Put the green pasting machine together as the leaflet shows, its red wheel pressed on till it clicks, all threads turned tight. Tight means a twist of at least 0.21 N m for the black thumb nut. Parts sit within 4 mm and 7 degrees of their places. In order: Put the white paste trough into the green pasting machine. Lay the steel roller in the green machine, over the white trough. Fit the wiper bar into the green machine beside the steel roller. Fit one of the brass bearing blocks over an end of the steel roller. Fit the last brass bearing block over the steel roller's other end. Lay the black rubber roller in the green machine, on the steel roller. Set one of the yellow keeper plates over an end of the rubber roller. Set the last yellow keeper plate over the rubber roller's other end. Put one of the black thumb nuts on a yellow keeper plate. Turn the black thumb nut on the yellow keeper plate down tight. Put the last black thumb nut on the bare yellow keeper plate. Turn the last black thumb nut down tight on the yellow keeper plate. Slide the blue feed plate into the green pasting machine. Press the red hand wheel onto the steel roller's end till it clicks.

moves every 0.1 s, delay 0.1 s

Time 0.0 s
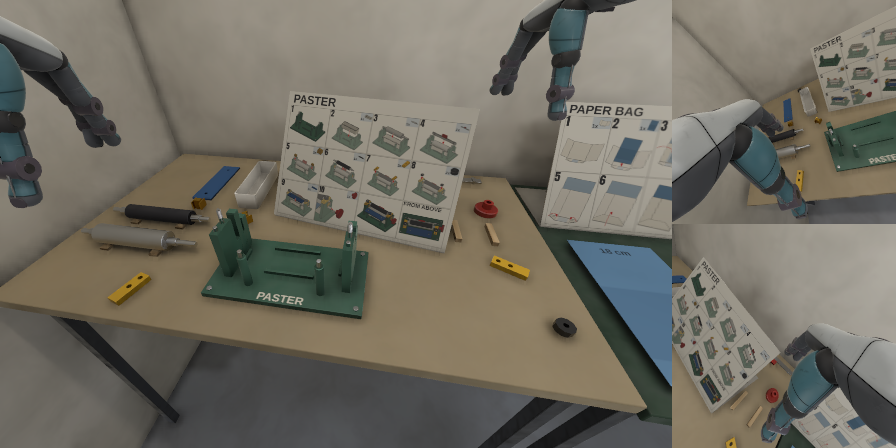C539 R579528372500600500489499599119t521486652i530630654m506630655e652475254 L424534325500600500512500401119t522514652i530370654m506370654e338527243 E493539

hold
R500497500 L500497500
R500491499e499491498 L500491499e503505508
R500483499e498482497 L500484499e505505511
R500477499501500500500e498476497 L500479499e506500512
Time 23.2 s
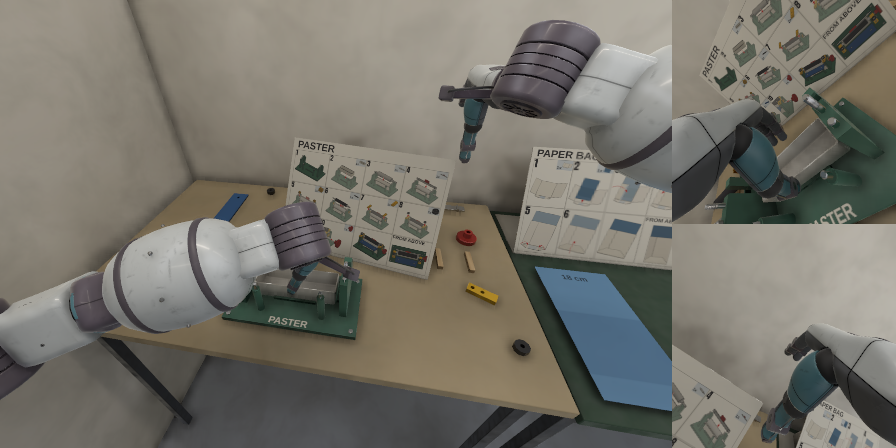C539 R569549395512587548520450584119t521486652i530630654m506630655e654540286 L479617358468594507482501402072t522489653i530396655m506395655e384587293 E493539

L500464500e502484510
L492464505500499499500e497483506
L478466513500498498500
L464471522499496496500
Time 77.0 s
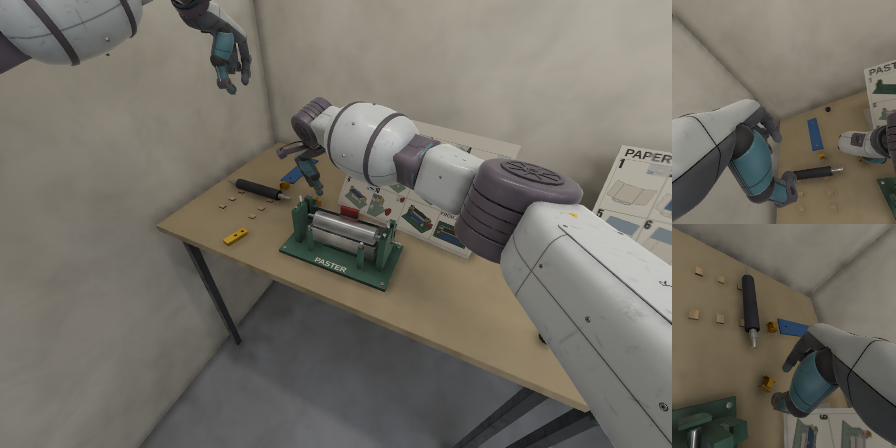C541 R484616432523597500457510590025t521527653i522589654m508554593e559556323 L441545431500600500487500401037t523481642i523402643m509446593e375522314 E508541

hold
hold
hold
R501510500
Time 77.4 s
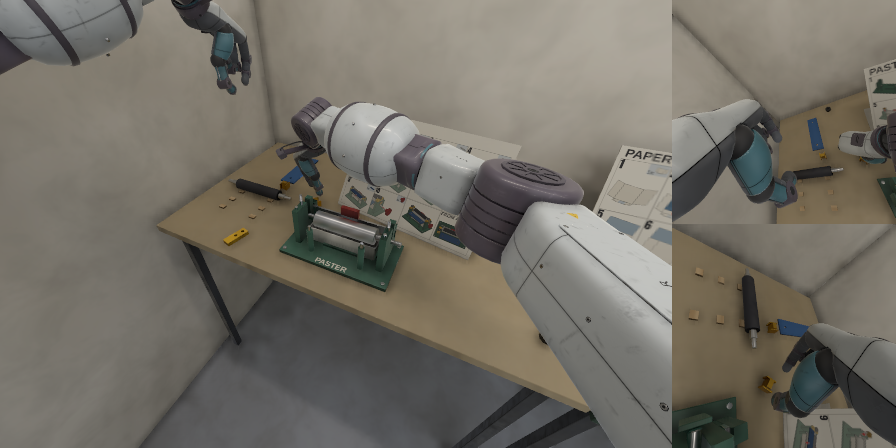C541 R484616432523597500457510590025t521527653i522589654m508554593e560556323 L441546431500600500486500401037t523481642i523402643m509446593e375522314 E508541

R501521501
R501528501500499500500
R500526501e496510499
R500520501
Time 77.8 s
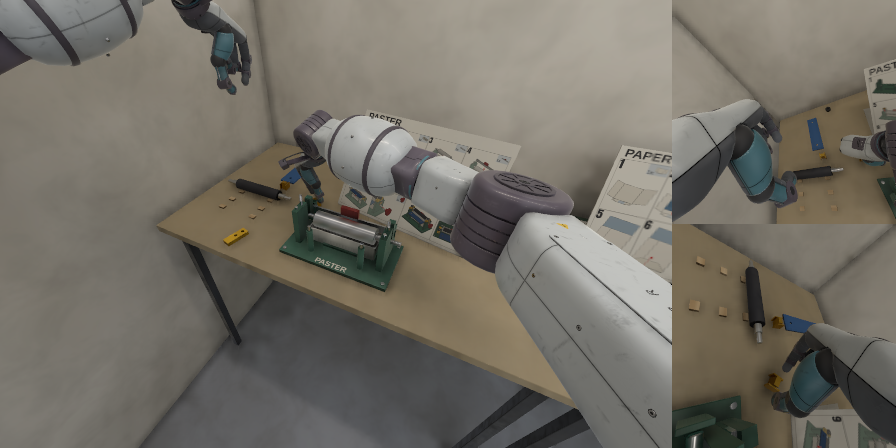C541 R485624432523597500456510589025t521527653i522589654m508554593e559560322 L441546431500600500486500401037t523481642i523402643m509446593e375522314 E508541

R500512500
R501507500
hold
L500500500
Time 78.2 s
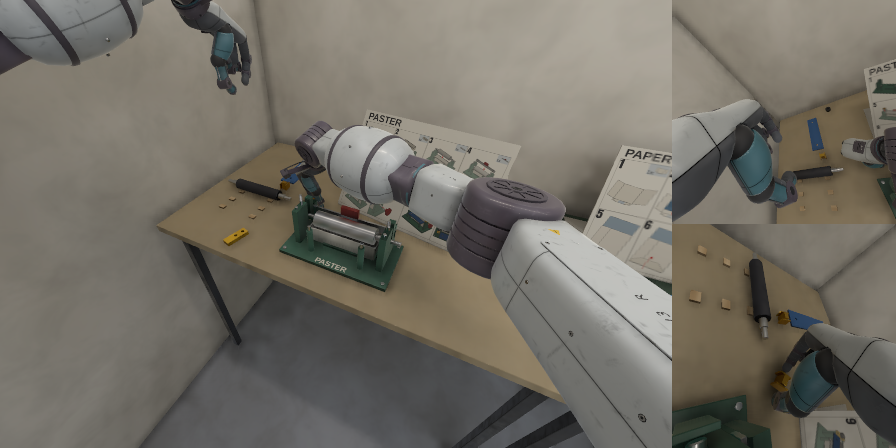C541 R485629433523597500456510589025t521527653i522589654m508554593e558562322 L441546431500600500486500401037t523481642i523402643m509446593e375522314 E508541

hold
Rt500503500i500499500
Rt500506500i500496500
hold
Rt500504500i500496500
Rt500504500i500496500
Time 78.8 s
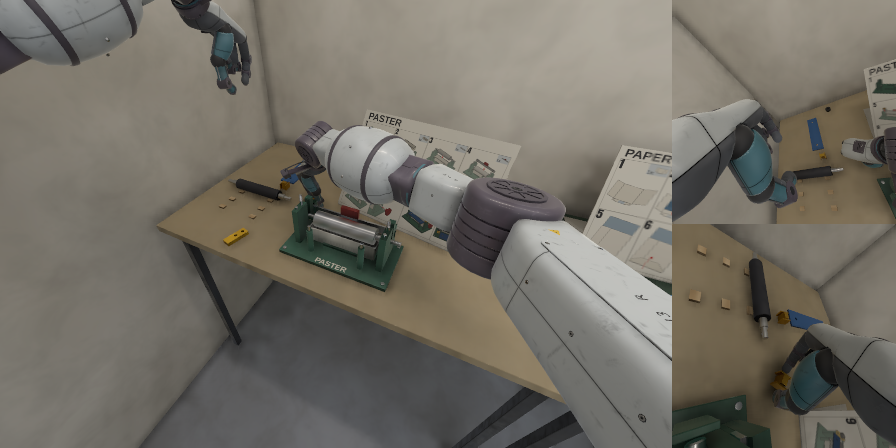C541 R485629433523597500456510589018t522532653i523586655m508554593e558562322 L441546431500600500486500401037t523481642i523402643m509446593e375522314 E508541

Ri500496500
Rt500503500i501496500
Rt500503500i501496500
Rt500503500i501496500
Rt500504500i500496500
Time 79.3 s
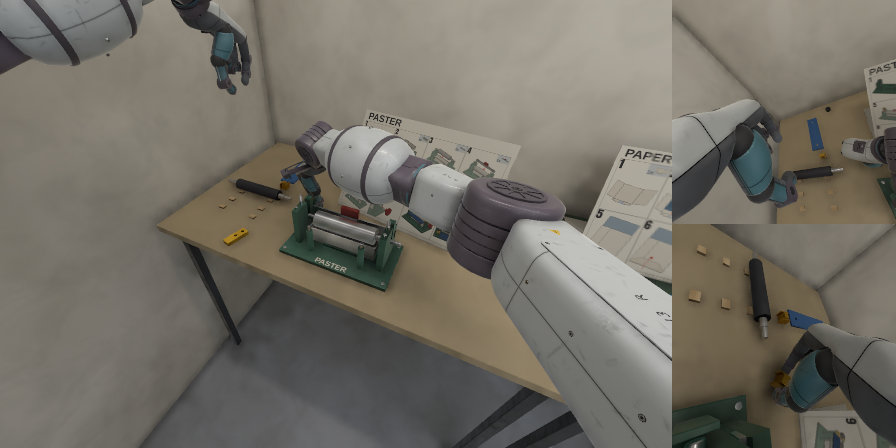C541 R485629433523597500456510589012t522536653i523581655m508554593e558562322 L441546431500600500486500401037t523481642i523402643m509446593e375522314 E508541

Rt499500500i499500500
Rt500506498i500494498m500500498
Rt501512496i502488496m500499496
Rt502517495i503484495
R500498500m500500496
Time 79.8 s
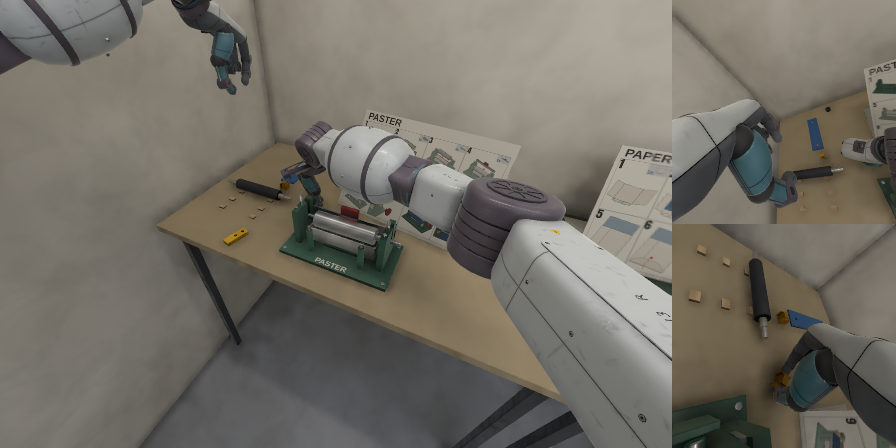C541 R485629433523597500456510589009t521538653i523579654m508554591e558562322 L441546431500600500486500401037t523481642i523402643m509446593e375522314 E508541

R500490500m500500496
R499481500m500500496
R499472500m500500496
R500466499m500500496
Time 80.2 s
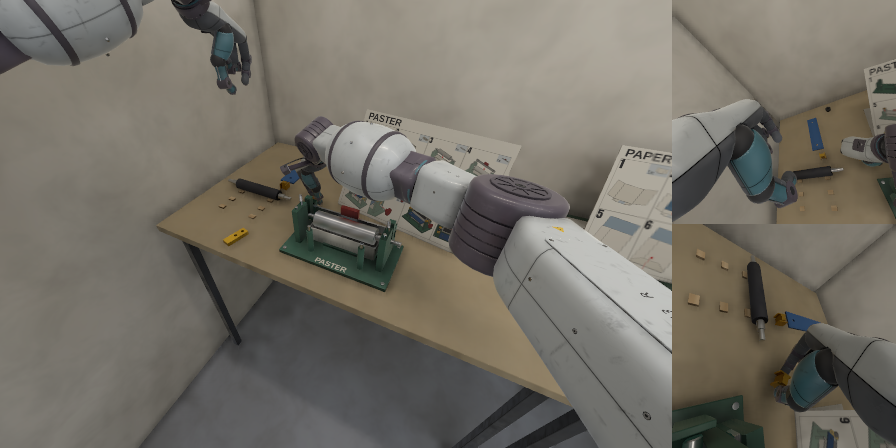C541 R485625433523597501456510589007t521539652i524578654m509554586e558561322 L441546431500600500486500401037t523481642i523402643m509446593e375522314 E508541

R500456498500499500500e507476504
R499451493499496500500m500500496e511473503
R497451480500488500500e525478500
R496459464500480500500e539487496
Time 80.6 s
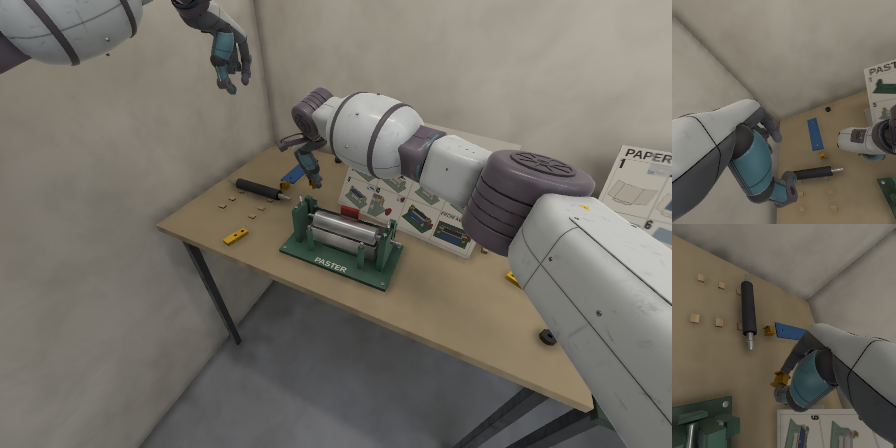C541 R484608431523597501454510588007t521539652i524578654m509554582e562552323 L441546430500600500486500401037t523481642i523402643m509446593e375522314 E508541

R496469452499473500500m500501498e544495493
R496478447499470500500e542501491
R495486449499471501500e536503491
R495493456498475501500
